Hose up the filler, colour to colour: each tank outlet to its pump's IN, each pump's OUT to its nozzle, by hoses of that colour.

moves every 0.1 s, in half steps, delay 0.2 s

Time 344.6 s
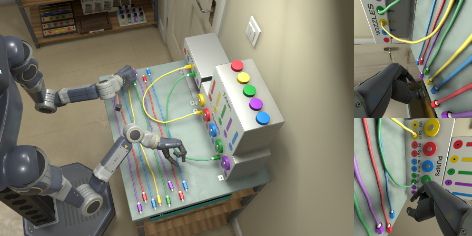C559 R520811383545564438583496556007t515531624i515563626m507544574r490540566l479539560e433809342 L458818493472566570409504459007t515469624i516438625m506456574r490460566l479461560e375813451

R508516467499526504500 L573508521499504504500
R511522472499526502500 L574508519
R515530480499522502500 L571508521500504500500
R516534488499520502500 L569506520
R514528494500516500500 L556504516500502500500
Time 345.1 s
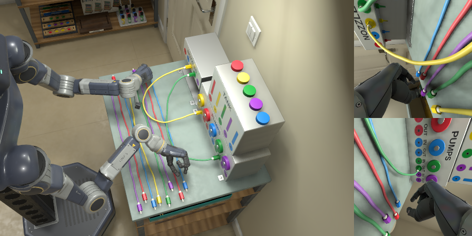C559 R522817374527564428594499534007t515531624i515563626m507544574r490540566l479539560e437807344 L476822500467564569410500457007t515469624i516438625m506456574r490460566l479461560e393807467

R509520497500510500500 L540504513
R503510497500504500500 L519502506
hold
R498498499
hold
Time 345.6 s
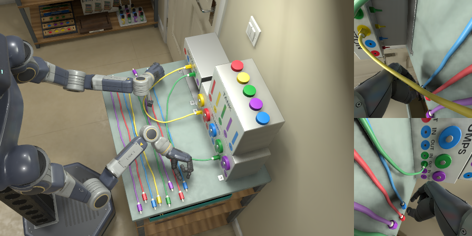C559 R525823372518564426597500524007t515531624i515563626m507544574r490540566l479539560e440805347 L488824503467564570410500457007t515469624i516438625m506456574r490460566l479461560e404801470

hold
hold
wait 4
L494496498
L492494498
L490494497
